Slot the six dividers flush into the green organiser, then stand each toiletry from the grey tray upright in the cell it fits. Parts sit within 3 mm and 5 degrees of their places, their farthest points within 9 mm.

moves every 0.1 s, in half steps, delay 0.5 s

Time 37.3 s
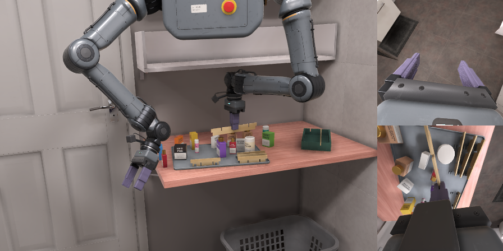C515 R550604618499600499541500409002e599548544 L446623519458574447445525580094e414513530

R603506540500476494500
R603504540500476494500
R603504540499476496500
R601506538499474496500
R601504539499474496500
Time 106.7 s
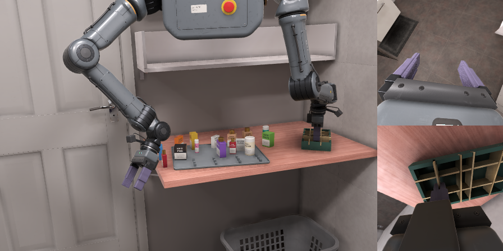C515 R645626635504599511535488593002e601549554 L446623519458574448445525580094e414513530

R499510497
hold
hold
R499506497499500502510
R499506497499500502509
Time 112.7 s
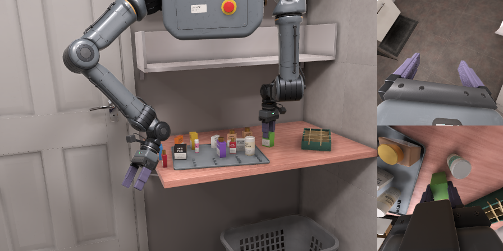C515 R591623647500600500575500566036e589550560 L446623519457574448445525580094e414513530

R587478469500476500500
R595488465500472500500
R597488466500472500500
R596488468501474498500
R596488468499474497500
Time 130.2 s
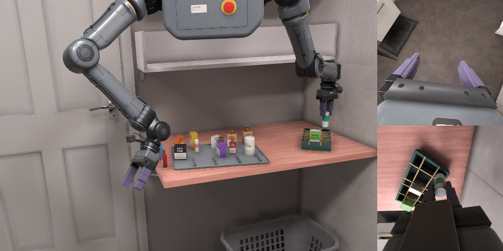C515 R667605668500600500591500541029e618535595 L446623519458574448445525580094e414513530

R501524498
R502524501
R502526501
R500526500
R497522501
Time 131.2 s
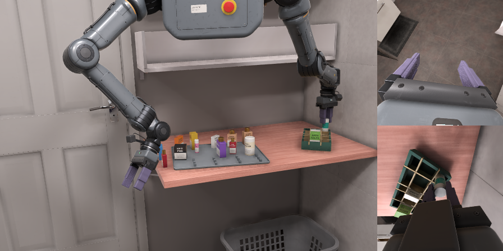C515 R667615667500600500591500541029e621534596 L446623519458574448445525580094e414513530

R500500500500500500510
hold
hold
hold
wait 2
R500490500
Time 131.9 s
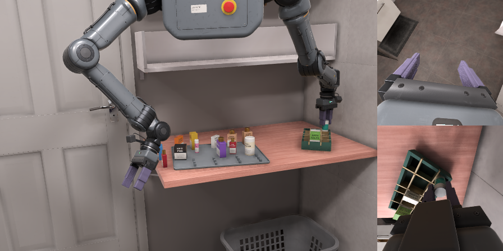C515 R667616667500600500591500541029e621533596 L446623519457574448445525580094e414513530

R500472500
R489456496499500502492
R468448489499502502500
R440460477500506500500
R414484466500510500500
R399500461498514499500
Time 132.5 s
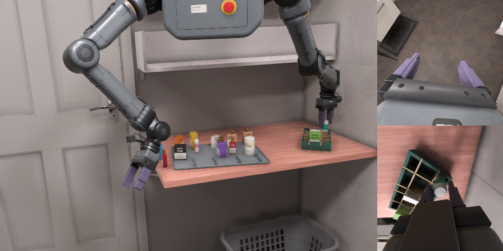C515 R667615667500600500591500541039e621533596 L446623519457574448445525580094e414513530

R397502462498516499500
R397502462499514502500
R397504462499514502500
R397504462500514500500
R399502462500514500500
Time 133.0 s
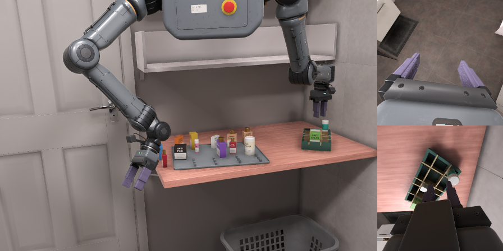C515 R655605663500600501593500537031e608542588 L446623519457574448445525580094e414513530

R399502461499514502500
R399502462499514502500
R399502462500514500500
R399502462500514500500
R399502462499514502500
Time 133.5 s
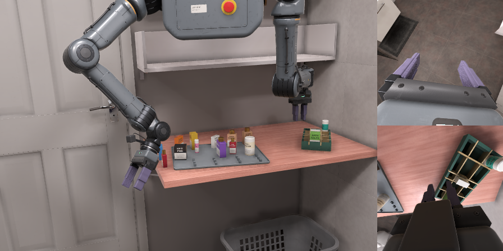C515 R627605653501600501597499524031e589549572 L446623519457574448445525580094e414513530

R399502462499514502500
R399502462500514500500
R401502463500514500500
R400500465499514502500
R398500464499514502500
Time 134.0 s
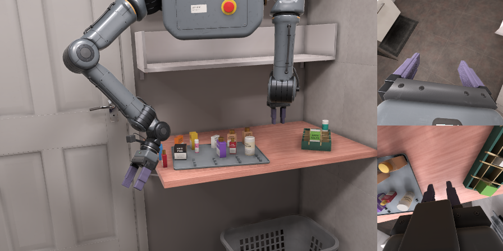C515 R599606642501600501599499510031e581550554 L446623519457574447445525580094e414513530

R401502463499514502500
R404502464500514500500
R417506471500510500500
R443514480499506502500
R468518489
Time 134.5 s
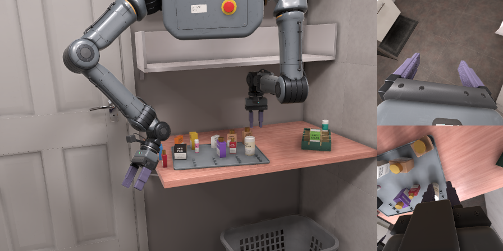C515 R571606632500600500600500497031e587549543 L446623519458574447445525580094e414513530

R487516495
R496510501
hold
hold
hold
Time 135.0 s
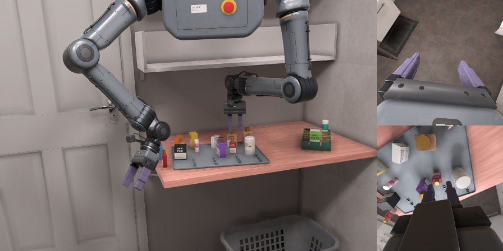C515 R547608623500600500599500486031e593549545 L446623519457574448445525580094e414513530

R500510500
R500522500
R502528501
R503530499
R500528500
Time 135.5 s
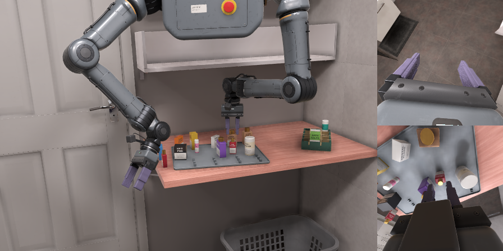C515 R545610622500600500599500486031e593549546 L446623519457574448446525580094e414513530

R500522500
R500510500
hold
R500500500
R500500500500500500481
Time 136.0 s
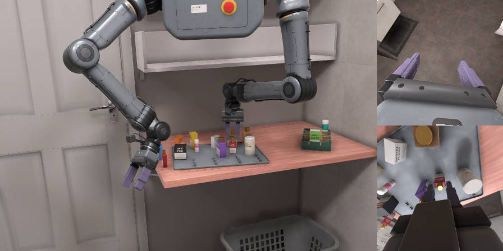C515 R546617622500600500599500486031e593549546 L446623519457574448445525580094e414513530

hold
hold
hold
hold
hold
R500490500
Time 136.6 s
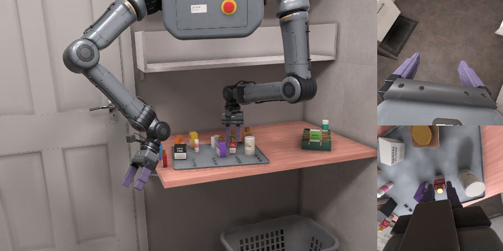C515 R546619622500600500599500486031e593549547 L446623519457574448445525580094e414513530

R500472500
R503446503
R509422505500496500500
R530424517500488500500
R564452535500474500500
R590480546500466500500
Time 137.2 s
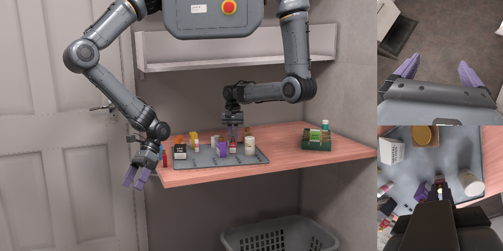C515 R546618622500600500599500486014e593549546 L446623519457574448445525580094e414513530

R597496549501462498500
R597502549501462498500
R599502551501462498500
R599502551500462500500
R599504551500462500500
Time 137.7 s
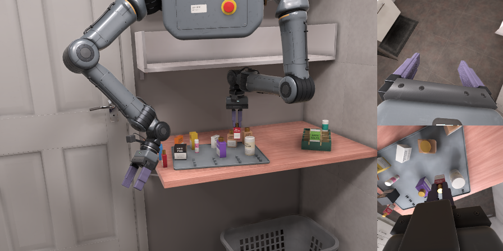C515 R553601626499600500600501496014e590549544 L446623519457574447445525580094e414513530

R599502551501462498500
R599500551501462498500
R599502551501462498500
R597502551501462498500
R599502550501462498500
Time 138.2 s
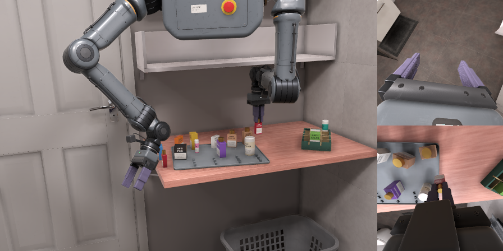C515 R580601640499600500595501532014e580550550 L446623519457574448446525580094e414513530

R599500551500462500500
R599500551500462500500
R597500551501462498500
R595502548501464498500
R595502548500464500500
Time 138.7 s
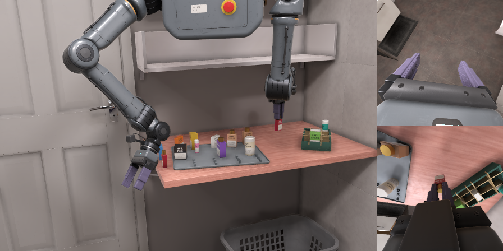C515 R607602654500600500577500564014e583550569 L446623519457574448445525580094e414513530

R580504543502470501500
R557512531503482499500
R531520515
R513518505500498500500
R504510501
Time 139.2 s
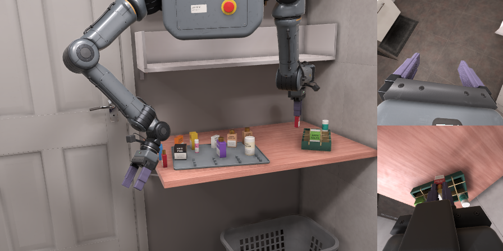C515 R634603668500600500550500587014e599544588 L446623519458574448445525580094e414513530

hold
hold
R498500499
hold
hold
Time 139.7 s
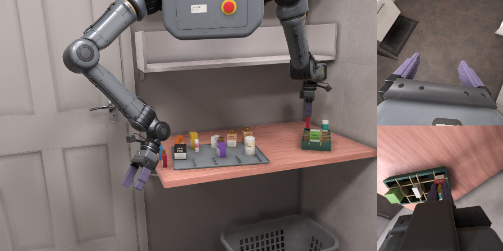C515 R648606675500600500535500594014e613537597 L446623519458574448445525580094e414513530

R500510500
R500520500
R500524500
R502524501
R502526501
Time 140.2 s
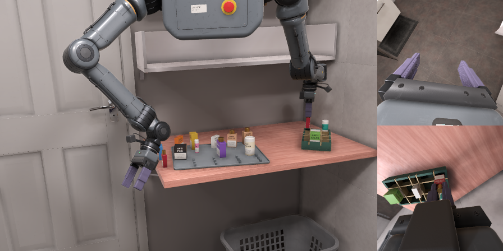C515 R648607675500600500535500594014e613537597 L446623519457574448445525580094e414513530

R500526500
R498522499
R500516500
R502508501
hold
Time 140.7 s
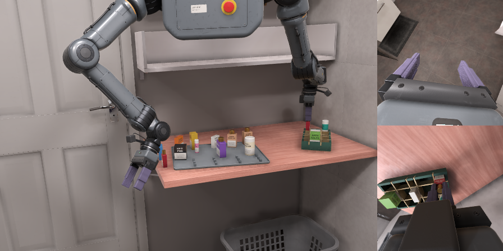C515 R648612675500600500535500594014e615536597 L446623519458574448445525580094e414513530

hold
hold
R500500500500502500510
hold
hold
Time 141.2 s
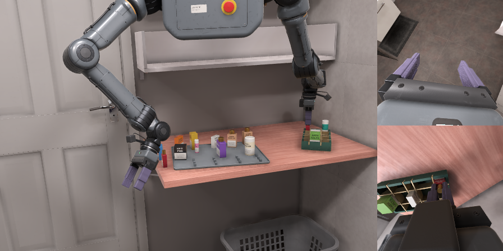C515 R648617675500600500535500594014e616535598 L446623519458574448445525580094e414513530

hold
R500490500
R498472499
R484460497500500500516
R459458490500502500500
R432468483500504500500
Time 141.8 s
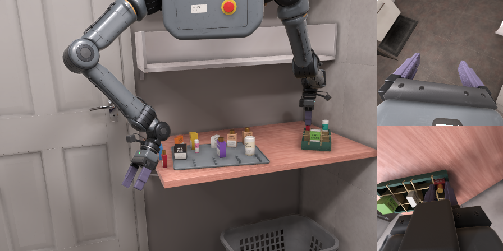C515 R648617675500600500536500593024e616535598 L446623519457574448445525580094e414513530

R411486477498506499500
R399498473498508499500
R395500474500508500500
R395500474499508502500
R395500474499508502500
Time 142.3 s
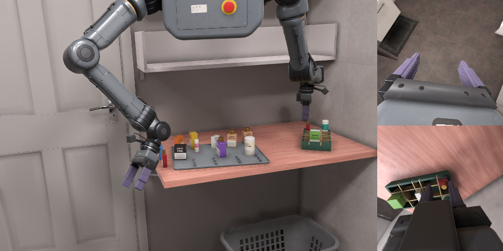C515 R642608674500600501537499593040e611538595 L446623519457574448445525580094e414513530

R397500474500508500500
R397500474500508500500
R396500476499508502500
R396500476499508502500
R399500475500506500500
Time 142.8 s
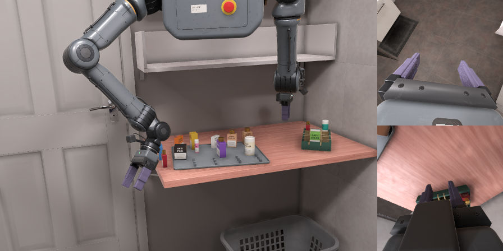C515 R614607667500600500544500590040e594547583 L446623519457574447445525580094e414513530

R401500474500506500500
R416500479500506500500
R437500486
R461502491499502502500
R480506495
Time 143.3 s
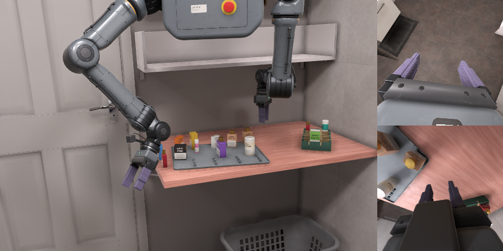C515 R586607660500600500551500586040e584549572 L446623519457574448445525580094e414513530

R492508499
hold
hold
hold
R501510498
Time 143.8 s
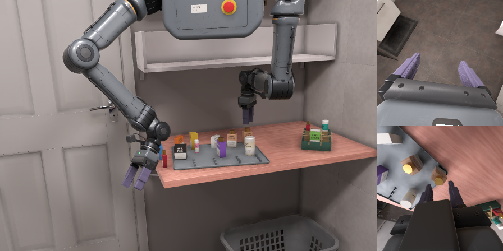C515 R568607655500600500554500584040e582550568 L446623519457574448445525580094e414513530

R503522499
R502528501
R500530500500498500500
R500528500
R500522500
R500510500
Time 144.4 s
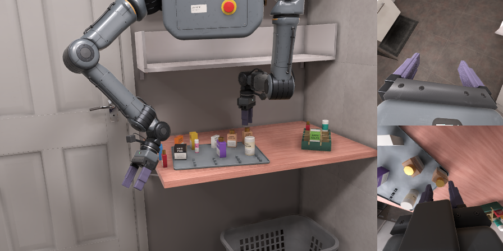C515 R567609655500600500554500584040e582550568 L446623519457574448445525580094e414513530

hold
hold
R502500501500500500481
hold
hold
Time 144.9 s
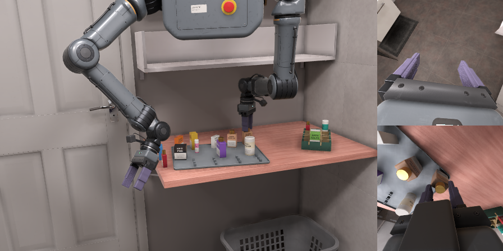C515 R567616655500600500553500585040e585550569 L446623519458574448445525580094e414513530

hold
hold
hold
R500498500
R500482500
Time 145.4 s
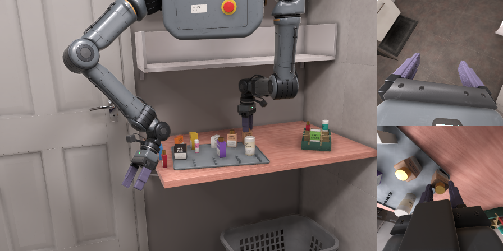C515 R568616655500600500553500585040e586550569 L446623519457574448445525580094e414513530

R504464501500502500500
R525458507500504500500
R554460510500508500500
R579474515502512501500
R595490518506516502500
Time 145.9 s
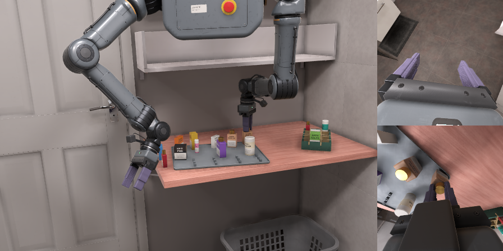C515 R568616655500600500553500585023e586550569 L446623519457574448445525580094e414513530

R603496521506518502500
R601490520506518500500
R581460518506518500500
R561430513506516500500
R541412510506516500500
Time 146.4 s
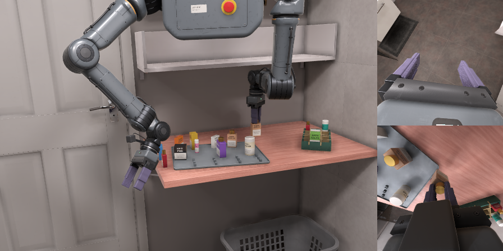C515 R581607658499600502559499581023e582550568 L446623519457574448445525580094e414513530

R539410509506518500500
R561442513503518499500
R588478516498518499500
R602498517494518500500
R604506517494518500500
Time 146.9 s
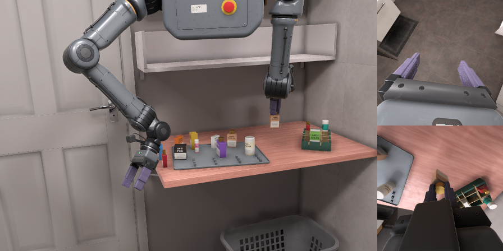C515 R603596662498600508572496570023e582549572 L446623519457574448445525580094e414513530

R604508517494518498500
R604508517494518500500
R600508518494516500500
R591508517496514501500
R573506511496512501500
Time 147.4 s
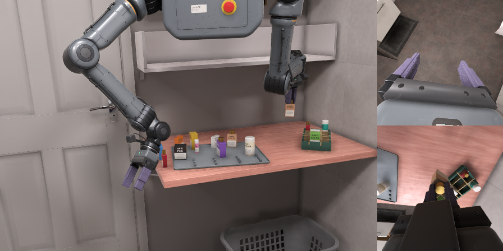C515 R625586666500600507583496556023e584547582 L446623519458574448445525580094e414513530

R550504507
R528506505498502499500
R512508502
R502506501
hold
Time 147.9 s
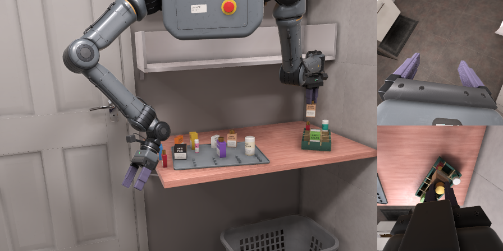C515 R652589671500600501590500543023e603541594 L446623519458574448445525580094e414513530

hold
hold
R500514500
R500534500
R501554498500498500500
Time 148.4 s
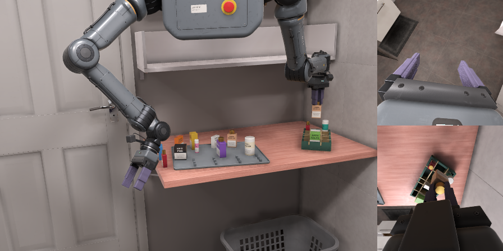C515 R657591671500600500591500541023e609538597 L446623519457574448445525580094e414513530

R500566500
R500560500
R500548500
R502538501
R500534500
R500526500
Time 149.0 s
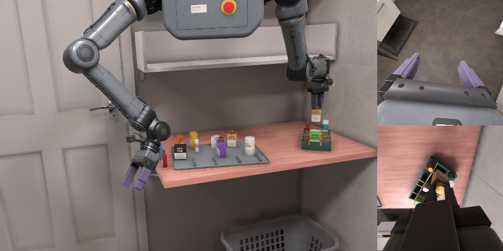C515 R657598671500600500591500542023e610538596 L446623519457574448445525580094e414513530

R500520500
R502512501
hold
R500500500
hold
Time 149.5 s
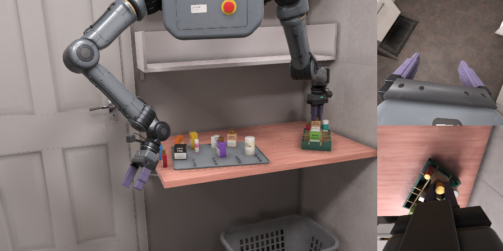C515 R657612671500600500591500542023e613537596 L446623519458574448445525580094e414513530

hold
hold
R500500500500500500506
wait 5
R500490500
R500474500
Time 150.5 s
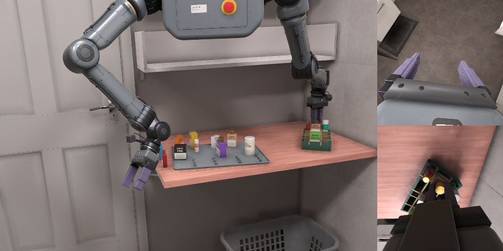C515 R657614671500600500591500542023e614537596 L446623519457574448445525580094e414513530

R487462495500502500500
R465456484
R439466468500506500500
R420484457500510500500
R407498451497512501500
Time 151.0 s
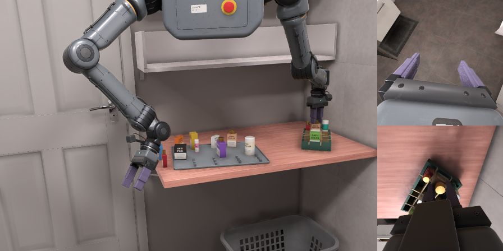C515 R657614671500600500591500542029e614537596 L446623519457574448445525580094e414513530

R405502450497514501500
R405502452500516500500
R406502452500514500500
R407502451499514502500
R406500452499514502500
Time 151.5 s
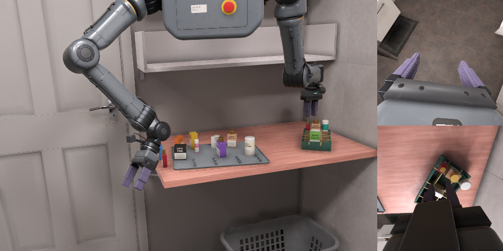C515 R645604666500600501593499538029e602544587 L446623519457574448445525580094e414513530

R406500452500514500500
R406500452500514500500
R409502451500514500500
R408502453499514502500
R406500452499514502500
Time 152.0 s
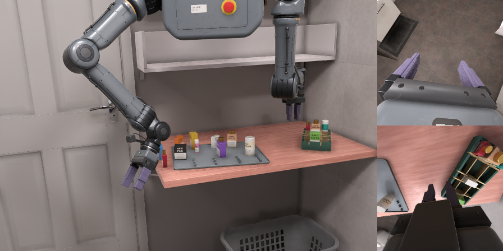C515 R619605652500600500597500525029e586550568 L446623519457574447445525580094e414513530

R406500452500514500500
R409500451500514500500
R408500453499514502500
R408500455499514502500
R406500454499514502500
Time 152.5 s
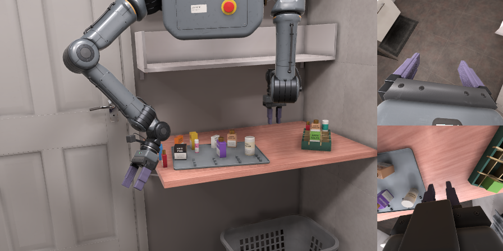C515 R593605639500600501599500511029e582550549 L446623519457574447445525580094e414513530

R408500453500514500500
R408500455500514500500
R408500455499514502500
R406500454499514502500
R406500452499514502500
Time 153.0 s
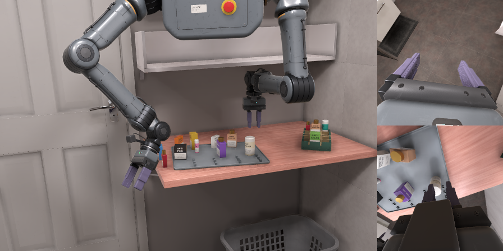C515 R567604625500600500600500497029e590547538 L446623519457574447445525580094e414513530

R408500453500514500500
R406498452500514500500
R406498454499514502500
R406498454499512502500
R410500454499512502500
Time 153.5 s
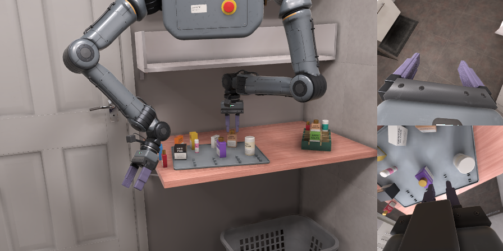C515 R542604612500600500599500484029e600547543 L446623519457574448445525580094e414513530

R427504462499510502500
R450512474
R473518486
R489516494
R496510499
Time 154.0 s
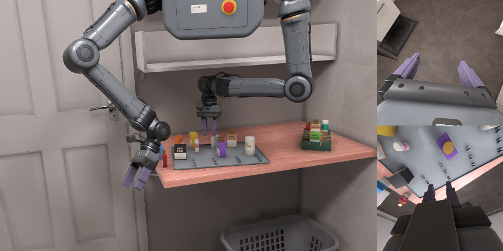C515 R516604599500600500596500471029e596550556 L446623519457574448446525580094e414513530

R499504502500500500500
hold
hold
hold
B500504502
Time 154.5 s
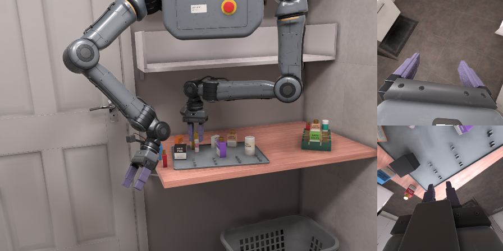C515 R504608592500600500594500467029e588550560 L446623519457574448446525580094e414513530

B499516506
B498532513
B497545518
B497551521
B497551521
B498543518
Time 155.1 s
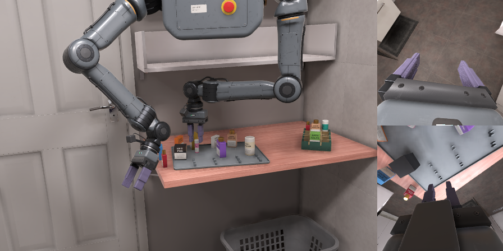C515 R504608593500600500594500467029e587550560 L446623519458574447445526580094e414513530

B499530512
B499514506
hold
hold
hold
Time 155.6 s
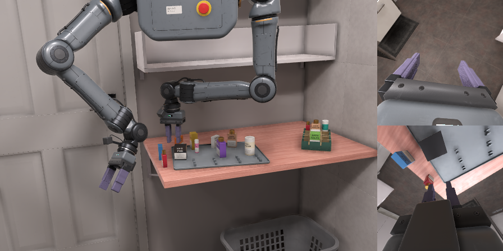C515 R478608593500600500596500473029e564550566 L425623516461574445440525576094e393513525

hold
hold
hold
R500514500500502500500
R500528500500504500500
